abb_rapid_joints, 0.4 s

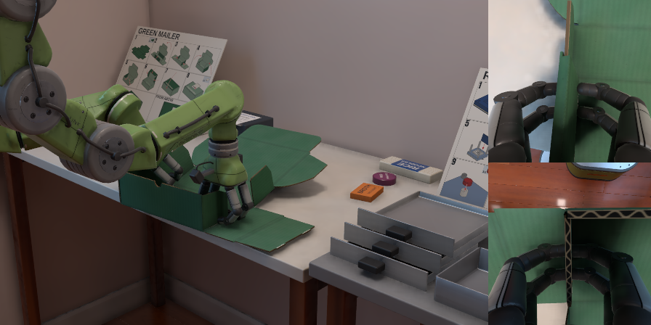R joints -4 0 36 64 137 124 44, 514 -172 783, 0 0 -100, -10 100 0, 0, tips 20 -7 129, 18 5 129, -18 5 129, -18 -5 129. L joints -24 -11 35 75 136 86 -83, 554 74 793, 52 11 -85, 14 -99 -4, 14, tips 18 16 128, 18 -14 128, -18 -14 128, -18 18 128. Torso joints 714. Base. Camera -405 -1137 1373, 67 66 -33, 70 -71 -1
T_ROB_R: MoveAbsJ [-3.5,0.2,35.9,63.8,136.7,124.2,44.5], vmax, fine, tool0;
T_ROB_R: g_MoveTo 0.0;
T_ROB_R: Set_thumb [19.6,-6.9,128.7];
T_ROB_R: Set_index [18.4,5.1,128.9];
T_ROB_R: Set_middle [-18.4,5.3,129.4];
T_ROB_R: Set_ring [-18.4,-4.8,129.1];
T_ROB_L: MoveAbsJ [-23.5,-11.3,35.1,74.6,136.2,85.7,-82.6], vmax, fine, tool0;
T_ROB_L: g_MoveTo 14.2;
T_ROB_L: Set_thumb [18.5,16.1,128.2];
T_ROB_L: Set_index [18.4,-14.1,127.8];
T_ROB_L: Set_middle [-18.4,-14.1,128.2];
T_ROB_L: Set_ring [-18.4,17.7,127.8];
Set_torso [713.7];
Set_base [0.0,0.0,0.0];

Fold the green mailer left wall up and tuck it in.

T_ROB_R: MoveAbsJ [-3.5,0.5,35.9,63.5,136.5,124.5,44.5], vmax, fine, tool0;
T_ROB_R: g_MoveTo 0.5;
T_ROB_R: Set_thumb [18.3,9.5,116.2];
T_ROB_R: Set_index [17.4,-20.9,106.0];
T_ROB_R: Set_middle [-18.4,-21.4,107.1];
T_ROB_R: Set_ring [-18.4,21.1,107.2];
T_ROB_L: MoveAbsJ [-23.4,-11.7,33.5,74.7,137.3,81.7,-80.7], vmax, fine, tool0;
T_ROB_L: g_MoveTo 14.7;
T_ROB_L: Set_thumb [18.4,17.2,129.2];
T_ROB_L: Set_index [18.4,-13.9,128.5];
T_ROB_L: Set_middle [-18.4,-12.1,127.2];
T_ROB_L: Set_ring [-18.4,16.4,127.8];
Set_torso [712.7];
